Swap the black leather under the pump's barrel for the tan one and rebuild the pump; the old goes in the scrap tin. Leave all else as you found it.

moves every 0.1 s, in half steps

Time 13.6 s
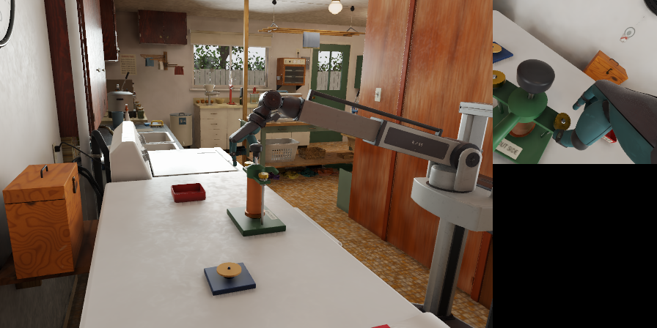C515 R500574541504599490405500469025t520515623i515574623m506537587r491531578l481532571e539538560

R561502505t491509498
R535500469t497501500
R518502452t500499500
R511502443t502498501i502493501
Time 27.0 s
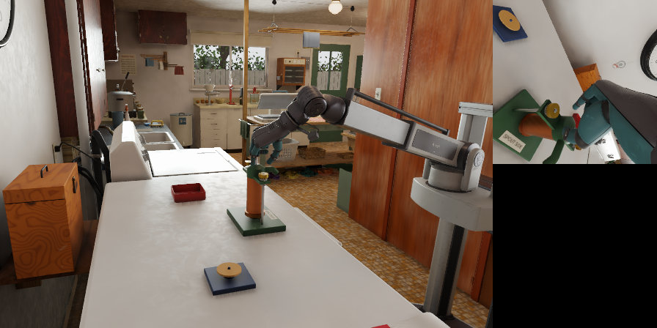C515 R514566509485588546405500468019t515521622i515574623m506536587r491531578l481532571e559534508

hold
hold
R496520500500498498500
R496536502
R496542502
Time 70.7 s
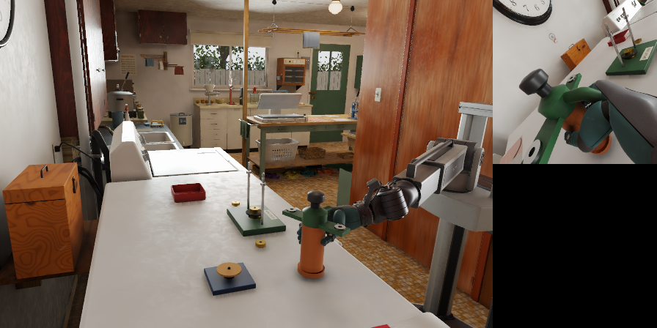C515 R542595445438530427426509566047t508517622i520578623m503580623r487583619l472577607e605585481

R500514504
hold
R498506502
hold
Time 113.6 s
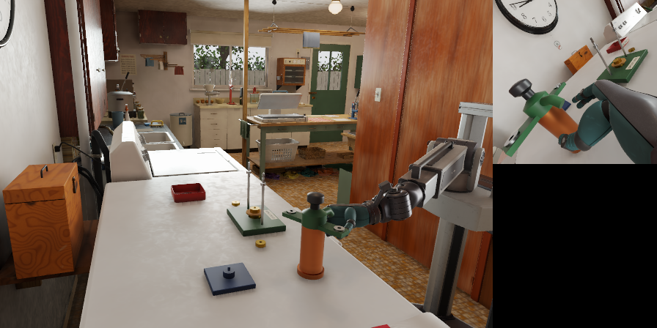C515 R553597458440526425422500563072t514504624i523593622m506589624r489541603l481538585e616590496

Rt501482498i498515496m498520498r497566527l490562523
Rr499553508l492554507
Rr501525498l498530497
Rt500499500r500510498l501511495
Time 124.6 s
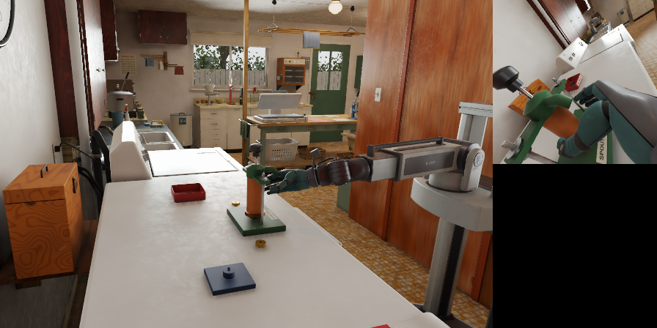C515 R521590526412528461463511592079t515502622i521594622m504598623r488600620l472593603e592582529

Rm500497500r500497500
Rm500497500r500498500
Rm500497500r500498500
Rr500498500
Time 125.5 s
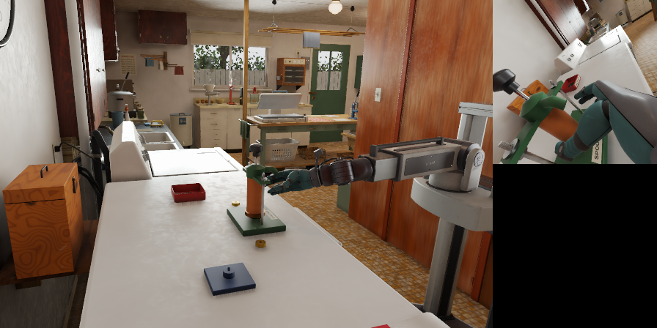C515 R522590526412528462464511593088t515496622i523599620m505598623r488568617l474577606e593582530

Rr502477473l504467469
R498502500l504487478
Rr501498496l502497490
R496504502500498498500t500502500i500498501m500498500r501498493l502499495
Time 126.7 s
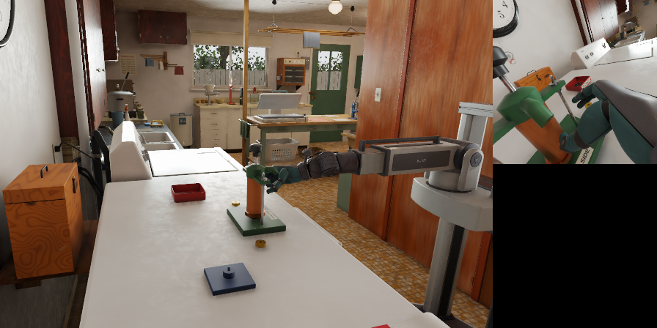C515 R516594536429550451439492579059t515511622i523586623m506583623r492531578l482532571e587580546

R476510526525474490500t500505500i500489500m501495500
R472510526527474490500t500505500m500495500
R470510525527474490500t500506500i500497500
R470512525525474490500t500498500i500499500m500498500
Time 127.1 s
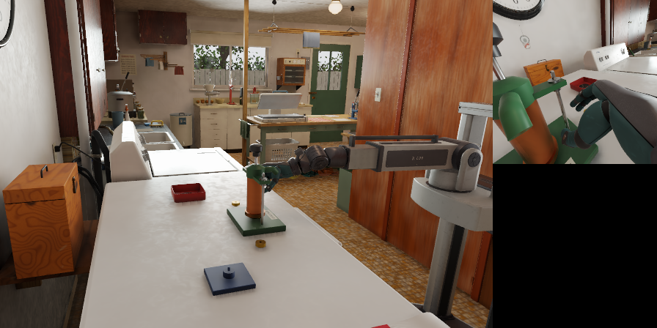C515 R511596541442564450425483564043t515518622i523576623m506575623r492531578l482532571e579578555

R468512523525474490500t501510498i500492499m500492498r500499498l501500498
R466512523527472490500t500498500i500499500m500500499r499500500l501500500
R464514523527472490500t500501500m500501500
R465514519525474490500t499499500
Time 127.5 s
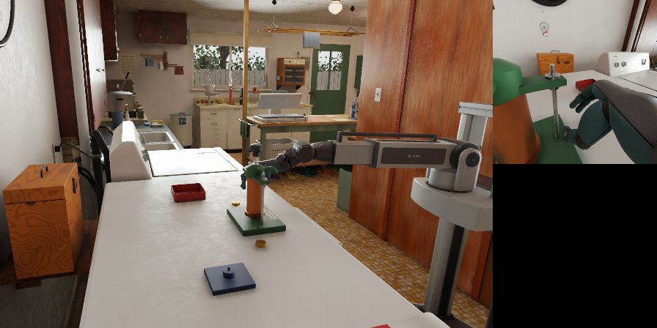C515 R506599545456576453414479547037t515520622i523572623m506572622r491531578l482532570e569575562

R465512519525474490500
R467512517527474490500t500501500r500500499
R467512519527474490500
R471512516525474490500
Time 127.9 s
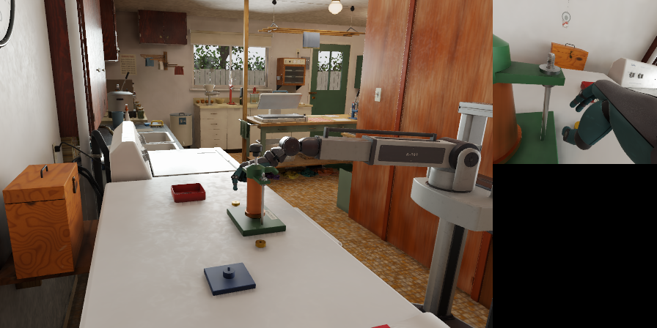C515 R500601549470587462406479525039t515520622i523574623m506574623r491532579l482532570e558572567

R475512514525474490500
R477512514527474490500
R479512512525474490500
R481512512525474490500
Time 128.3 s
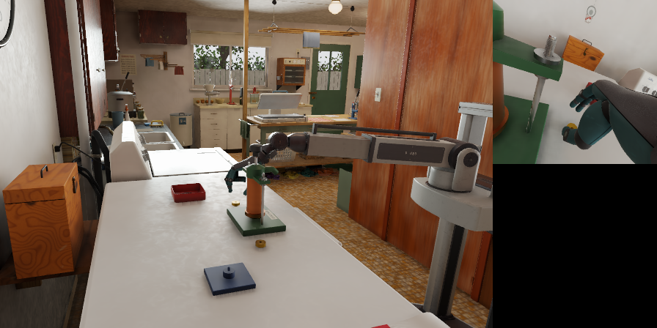C515 R495604553484596476401484500039t515520622i523574623m506574623r491532578l482532570e547570569

R483512511525476490500
R485512511527474490500
R489514509525474490500
R491516507523476490500
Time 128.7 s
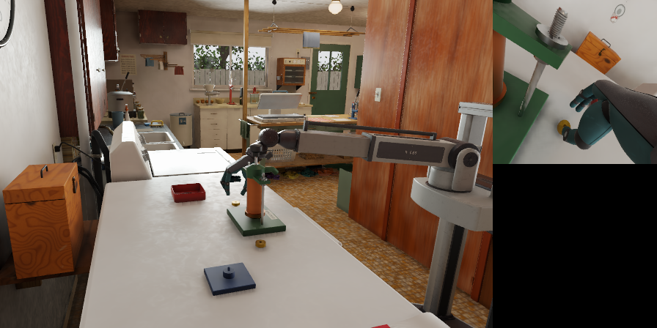C515 R493606556494600493402493479039t515520622i523574623m506574623r491532578l482532570e539567569

R494516504521480492500
R496514504516484495500
R496508502508492497500
hold
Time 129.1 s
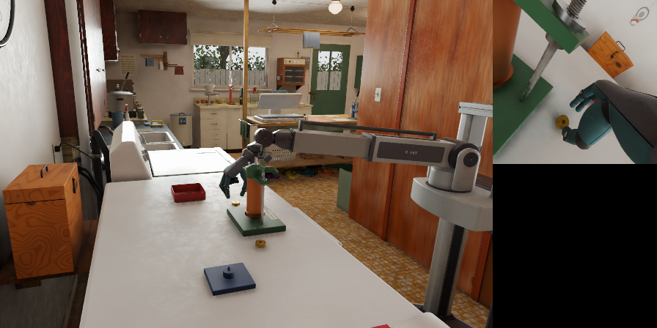C515 R492608557498600504405500468039t515520622i523574623m506574623r491532578l482532570e535567568

hold
hold
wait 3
R500522502
R504538502t500502500i500498500m500499500
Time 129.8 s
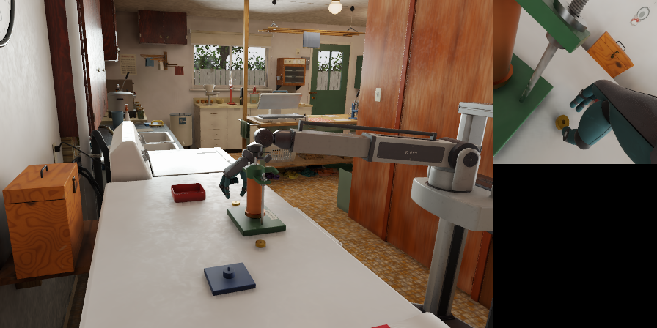C515 R492609557499600505405500468039t515520622i523574623m506574623r491532578l482532570e535568568

R504542502502500500500t500505500i500495500m500495500
R500534502t500509500i500491500m500492500
R498522502t500510500i500494500m500490500
Rt500504500i500494500m500495500
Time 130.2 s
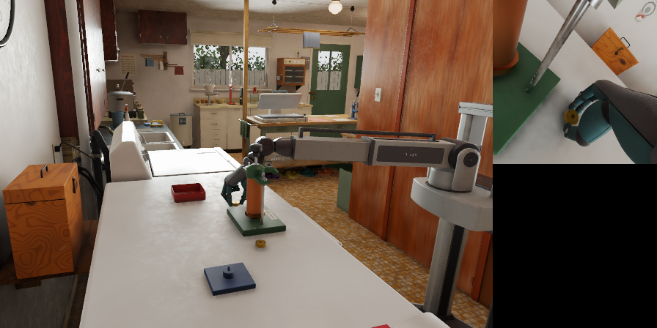C515 R493616557499600505405500468026t515527622i523568623m506567623r491532578l482532570e536574568

Rt500500499i500498500m500501500
Rt500505498i500496499m500499499r500499498l500500499
Rt501510497i499495499m500496498r501499496l501500497
Rt501511497i499495499m500495498l502499496
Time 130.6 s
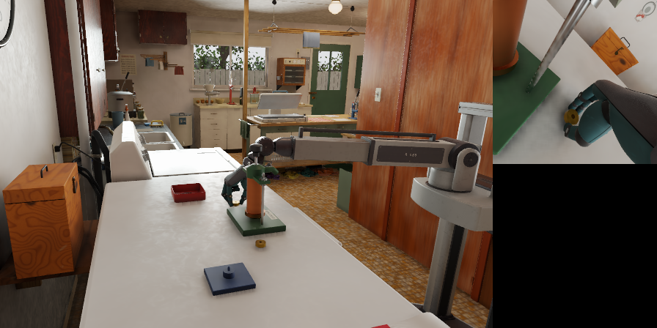C515 R493616557499600505405500468024t515527622i524566623m506566623r491531577l482532569e536574568

R498500500t501508498m500497499r500499496l502500496
R498486500i499494499m500496499r500499496l502499496
R498466498t501508498r500499496l501499496
R501440492r500499496l501499496
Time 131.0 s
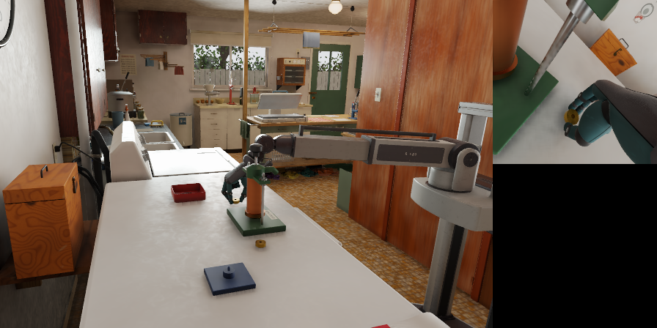C515 R493614557499600505405500468023t515528622i523566623m506566622r492530573l483531564e536571568

R505420486t501509498r500499496l501499496
R508408479t501511497i499493498m500495498r500499496
R508404477r500499496l500500498
R510402477t501512497r500499496
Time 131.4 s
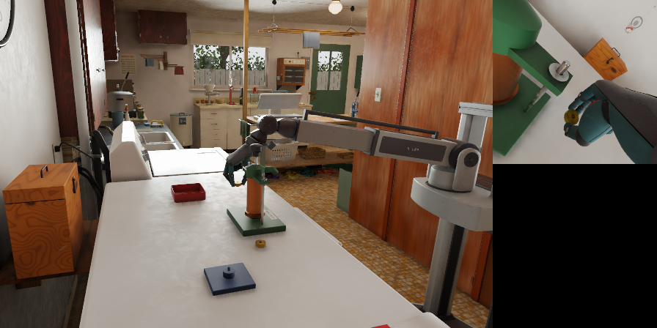C515 R495594553498600506405500468023t515528622i523566623m507566622r492529569l484530559e538554564

R512400477r500500496l500501499
R514402475l500501499
R516408473
R523426460r500500497l500501499
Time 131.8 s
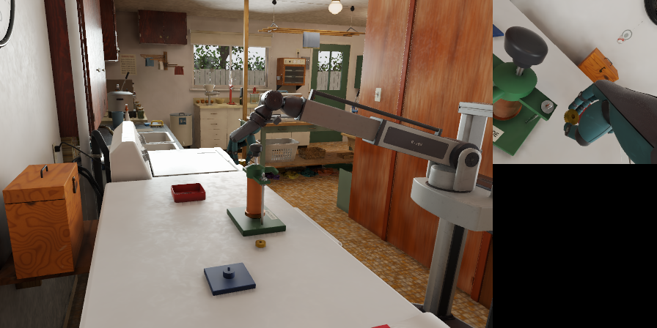C515 R499572547498600506405500468023t515528622i523566623m507566622r492529566l483531557e540535559

R528450447
R522486452
R515514467
R507518483
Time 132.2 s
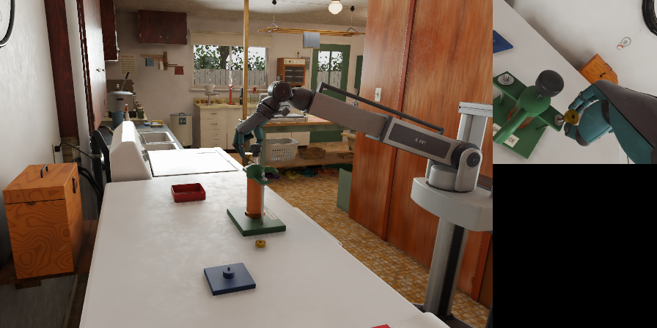C515 R504567538498600506405500468023t515528622i523566623m507566622r492528564l483531556e545531551

hold
hold
hold
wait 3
R496512500
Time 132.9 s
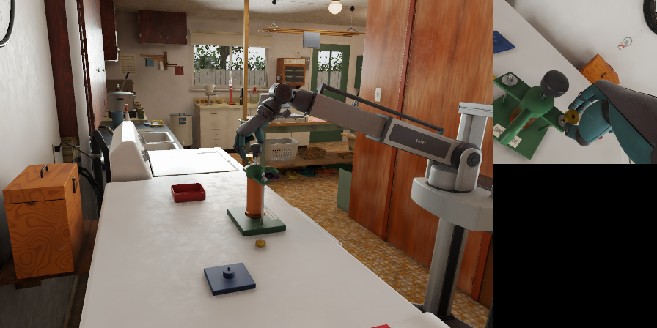C515 R505568537499600505405500468023t515528622i523566623m507566622r492528564l483531556e545532550

R496520500
R498526500
R498526502
R496518500
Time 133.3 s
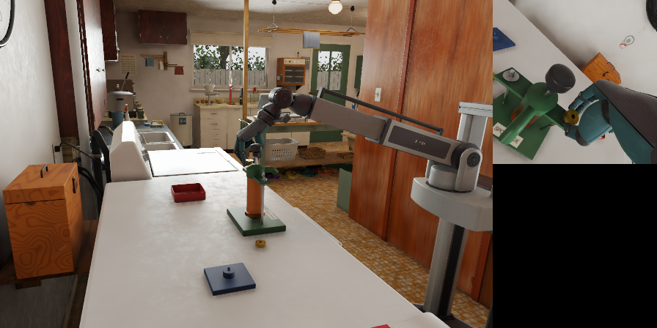C515 R505572537499600505405501468023t515528622i523566623m507566622r492528564l483531556e545536550

R496506500
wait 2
Rt501506499i500497500m500498500
R496504502500498500500t500501500i500501500m500501500r500499500
Rt500499500r500500499
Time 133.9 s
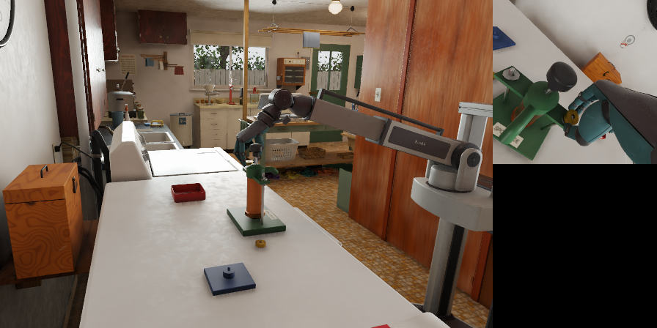C515 R505573537499600505405500468024t515527622i524566623m507566622r492528564l483531556e545536550

R496500500r500501500
R496482500t500499500i500501500m500501500r500501500
R498458498t500501500i500499500m500501500
R499430490t500498499i500503500m500503500
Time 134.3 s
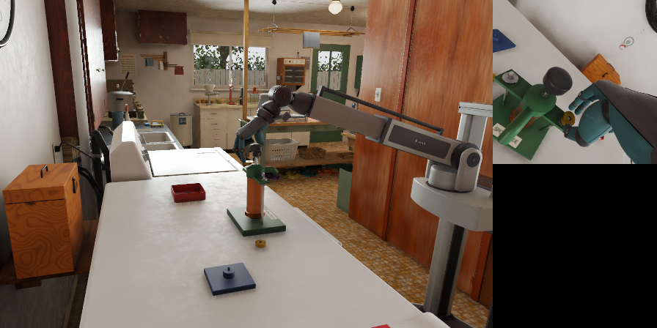C515 R504570537499600505406500467027t515525622i524567623m507567622r492529565l483531556e545532550

R500416478t500495499i500507500m500507500r500500504l500500502
R503410460r500499506l500500505
R509418441t500497500r499501509l500500510
R516446422r499502508l500500510
